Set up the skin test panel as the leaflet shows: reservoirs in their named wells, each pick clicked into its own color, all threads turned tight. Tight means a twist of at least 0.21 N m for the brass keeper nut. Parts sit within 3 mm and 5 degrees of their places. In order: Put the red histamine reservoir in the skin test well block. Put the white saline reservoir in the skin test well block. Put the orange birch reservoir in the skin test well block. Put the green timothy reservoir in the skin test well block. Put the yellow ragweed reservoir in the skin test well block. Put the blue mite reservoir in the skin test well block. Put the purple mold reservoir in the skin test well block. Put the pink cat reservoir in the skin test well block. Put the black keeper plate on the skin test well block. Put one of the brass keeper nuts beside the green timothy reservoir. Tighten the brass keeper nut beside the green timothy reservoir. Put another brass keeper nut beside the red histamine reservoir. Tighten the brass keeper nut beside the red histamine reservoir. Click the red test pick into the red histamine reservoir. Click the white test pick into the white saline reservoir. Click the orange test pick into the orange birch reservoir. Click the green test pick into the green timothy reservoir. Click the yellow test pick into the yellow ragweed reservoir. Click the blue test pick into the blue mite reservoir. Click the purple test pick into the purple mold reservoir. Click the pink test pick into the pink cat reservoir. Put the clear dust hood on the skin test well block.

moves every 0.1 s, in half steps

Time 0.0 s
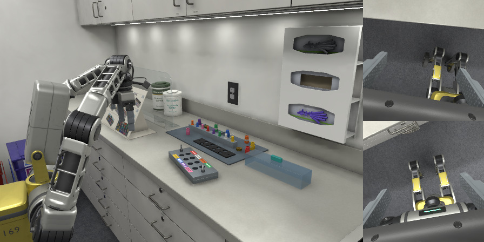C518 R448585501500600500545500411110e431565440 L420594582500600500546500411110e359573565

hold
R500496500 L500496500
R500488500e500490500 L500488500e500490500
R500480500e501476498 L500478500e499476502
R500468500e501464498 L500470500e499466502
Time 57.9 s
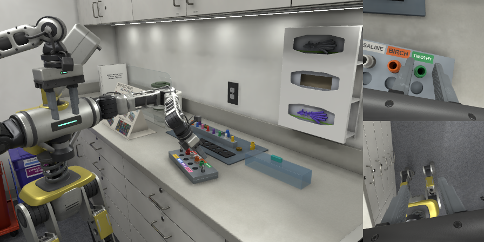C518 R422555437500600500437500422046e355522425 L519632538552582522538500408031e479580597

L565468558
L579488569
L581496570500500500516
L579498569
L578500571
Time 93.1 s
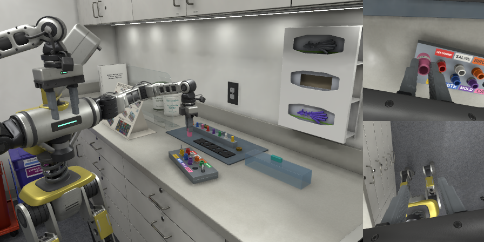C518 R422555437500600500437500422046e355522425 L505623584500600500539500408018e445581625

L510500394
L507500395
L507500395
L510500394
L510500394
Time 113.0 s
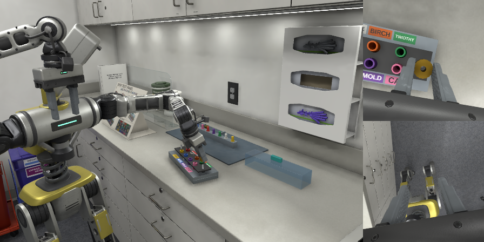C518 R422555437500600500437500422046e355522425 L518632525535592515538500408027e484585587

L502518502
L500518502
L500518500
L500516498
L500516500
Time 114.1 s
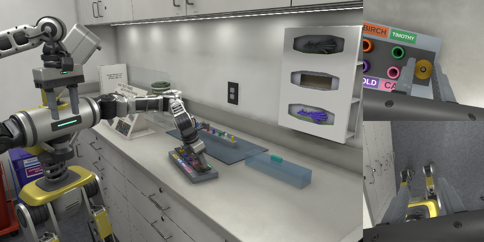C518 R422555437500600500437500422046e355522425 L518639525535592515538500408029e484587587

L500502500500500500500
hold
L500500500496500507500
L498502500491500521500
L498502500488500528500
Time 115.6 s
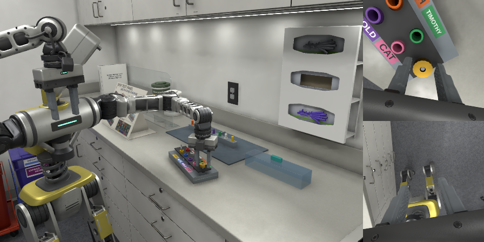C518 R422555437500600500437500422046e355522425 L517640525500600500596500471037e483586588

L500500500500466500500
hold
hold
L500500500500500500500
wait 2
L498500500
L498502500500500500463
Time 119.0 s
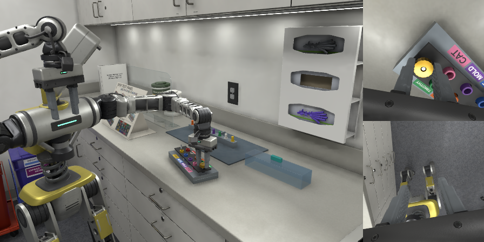C518 R422555437500600500437500422046e354522425 L517640525500600500421500561027e483587588

L498504498500606500500
L498504498500606500500
L498504498500606500500
L498504500500606500500
L498504500500604500500e500494502
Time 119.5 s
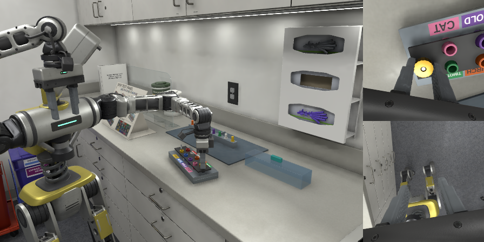C518 R422555437500600500437500422046e355522425 L517640525500600500517500599027e483586589

L498504500500604500500
L498504500500606500500
L498504500502598500500
L498504500502562500500
hold
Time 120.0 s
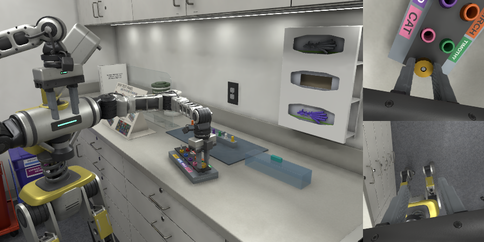C518 R422555437500600500437500422046e354522425 L517640525500600500580500560027e483586588

hold
hold
L500504500500500500510
L500504500500500500509
hold
hold
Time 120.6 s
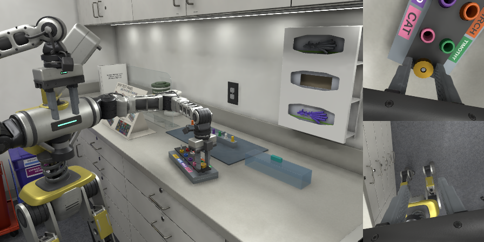C518 R422555437500600500437500422046e354522425 L517640525500600500580500560036e483586589

hold
L498498500
L500496498500476500500
L500498500500432500500
L500500500500400500500
L500500500500390500500e500496502
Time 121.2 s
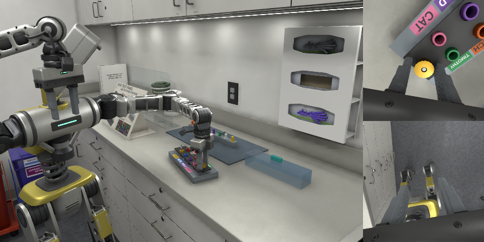C518 R422555437500600500437500422046e354522425 L517640525500600500547500588036e483586588

L500500500500390500500
L500500500500390502500
L500500500500390502500
L500500500500390500500
L500500500500390500500e500496502
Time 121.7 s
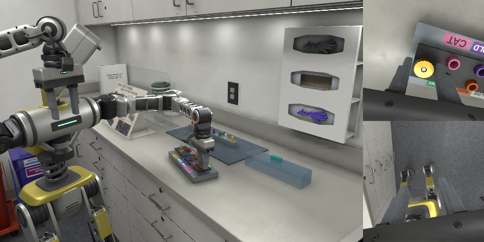C518 R422555437500600500437500422046e355522425 L517640524500600500447500585036e483586588

L500500500500390500500
L500500500500390500500
L500500500500390500500
L500500500500390500500
L500502500500390502500
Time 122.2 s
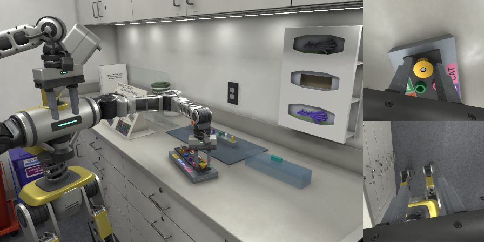C518 R422555437500600500437500422046e355522425 L517640525500600500400500498036e483586588

L500500500500390502500e500498500
L500500500500390500500
L500500500500390500500
L500500500500390500500
L500500500500390500500e500496502
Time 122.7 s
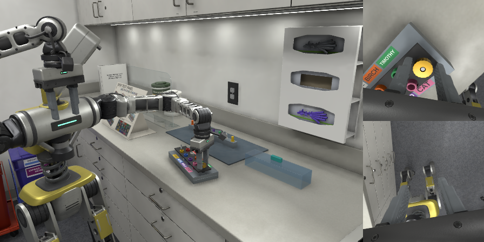C518 R422555437500600500437500422046e354522425 L517640525500600500452500413036e483587588

L500500500500390500500
L500500500500390500500
L500500500500390500500
L500500500500390500500
L500500500500390500500
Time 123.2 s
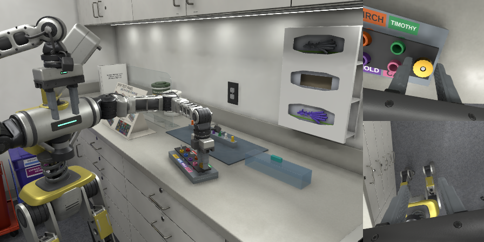C518 R422555437500600500437500422046e355522425 L517640525500600500542500409036e483587588

L500500500500390500500e500496502
L500500500498390500500
L500500500498390500500
L500500500500392500500
L500500500500416500500
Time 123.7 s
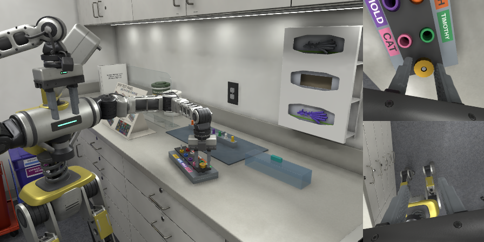C518 R422555437500600500437500422046e355522425 L517640525500600500599500490036e483587588

L500500500500458500500
hold
hold
L500500500500502500464
hold
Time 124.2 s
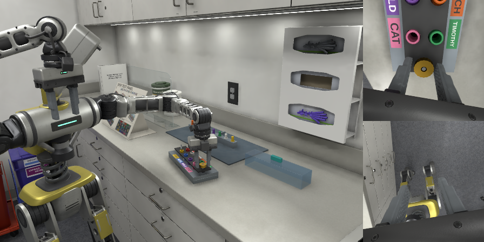C518 R422555437500600500437500422046e355522425 L517640525500600500598500518034e483587588

hold
hold
L500500500500522500500
L500500500500564500500
L500500500500594500500e500494502
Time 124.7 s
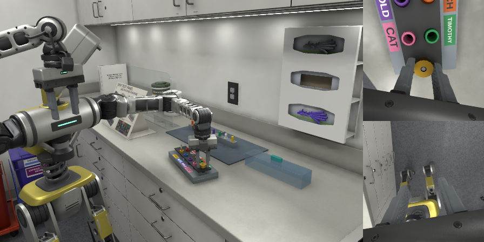C518 R422555437500600500437500422046e355522425 L517640525500600500600500496028e483588588

L500500500500602500500
L500500500500602500500
L500500500500602500500
L500500500500604500500
L500500500500604500500
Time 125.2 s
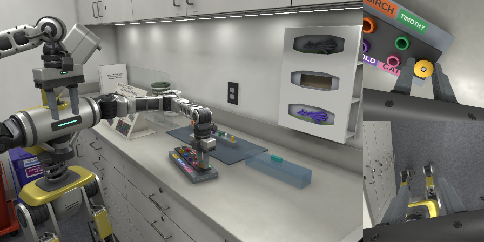C518 R422555437500600500437500422046e355522425 L517640525500600500561500421028e483587588

L500500500500602500500e500494502
L500500500500602500500
L500500498500604500500
L500500498500604500500
L500500498500602500500
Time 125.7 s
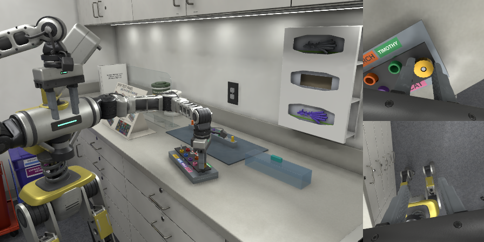C518 R422555437500600500437500422046e355522425 L517640525500600500460500408028e483587588

L500500498500602500500
L500500498500604500500e500496502
L500500498500604500500
L500500498500604500500
L500500498500602500500
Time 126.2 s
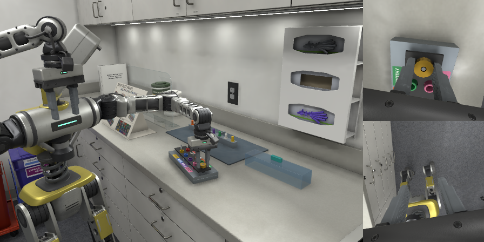C518 R422555437500600500437500422046e355522425 L517640525500600500402500482028e483586588

L500500498500602500500e500494502
L500500498500604500500
L498500498500604500500
L498500498500602500500
L498500498500602500500
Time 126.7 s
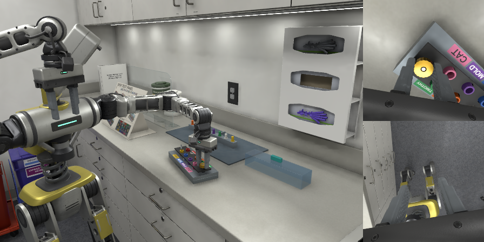C518 R422555437500600500437500422046e355522425 L517640525500600500429500571028e483586588

L498500498500604500500
L498500498500604500500
L498500498500604500500e500494502
L498500498500604500500
L498500500500602500500
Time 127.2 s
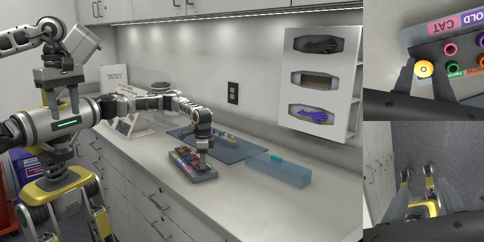C518 R422555437500600500437500422046e355522425 L517640525500600500519500598028e483586588

L498500500500602500500
L498500500500604500500
L498500500500580500500
L498500500500538500500
L498500500500510500500
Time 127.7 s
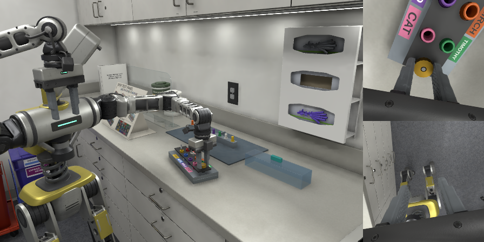C518 R422555437500600500437500422046e355522425 L517640525500600500581500559028e483586588

hold
hold
L498500500500500500510
L498500500500500500508
hold
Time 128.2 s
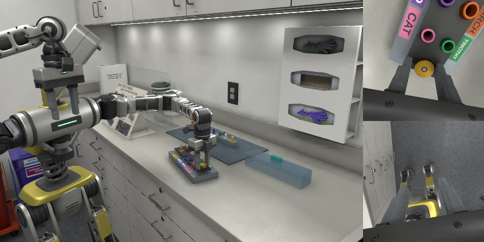C518 R422555437500600500437500422046e355522425 L517640524500600500582500558036e483586588

hold
L502502500500476500500
L502500500500434500500e500494502
L500500500500406500500
L500500500500398500500
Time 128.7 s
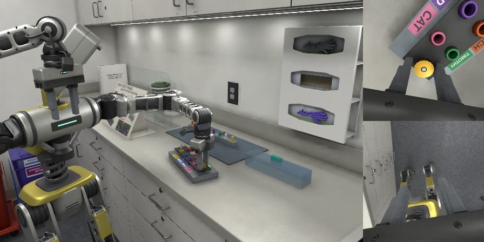C518 R422555437500600500437500422046e355522425 L517640525500600500559500581036e483586588

L500500500500398500500
L500500500500396500500
L500500500500396500500
L500500500500398500500e500496502
L500500500500398500500
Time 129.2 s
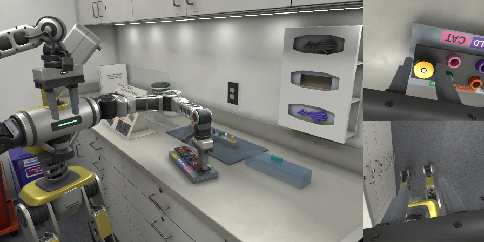C518 R422555437500600500437500422046e355522425 L517641524500600500457500590036e483586588

L500500500500396500500
L500500500500396500500
L500500500500398500500
L500500500500398500500
L500500500500398500500e500494502
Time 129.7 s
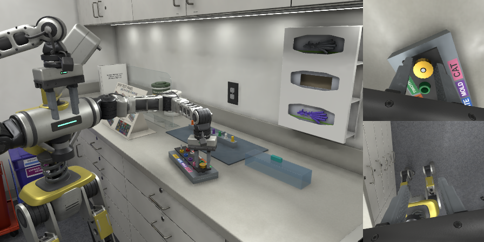C518 R422555437500600500437500422046e355522425 L517640525500600500401500515036e483587588

L500500500500398500500
L500498500500396500500
L500500500500396500500
L500500500500398500500
L500500500500398500500
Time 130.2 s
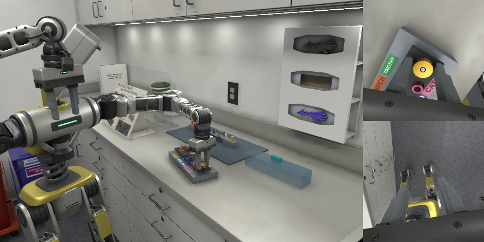C518 R422555437500600500437500422046e355522425 L517640525500600500432500427036e483587588

L500500500500396500500
L500500500498396500500e500496502
L500500500498398500500
L500500500500398500500
L500500500500396500500
